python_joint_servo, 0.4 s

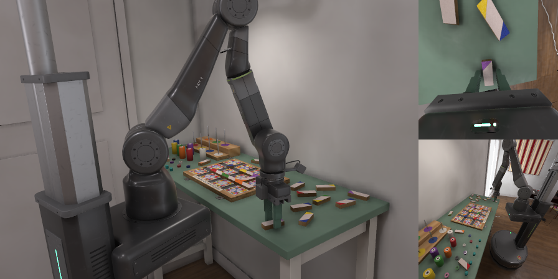R joints 37 44 117 0 19 -10, 286 -254 19, 0 0 -100, -46 -89 0, 34. Torso joints 475. Base. Camera -456 -707 478, 72 66 -24, 66 -75 -6
arm.servo_j([0.652, 0.766, 2.042, 0.002, 0.335, -0.181])
arm.gripper.move(0.034)
torso.move(0.475)
base.move(0.000, 0.000, 0.000)

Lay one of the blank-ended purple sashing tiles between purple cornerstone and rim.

arm.servo_j([0.653, 0.768, 2.040, 0.004, 0.335, -0.183])
arm.gripper.move(0.000)
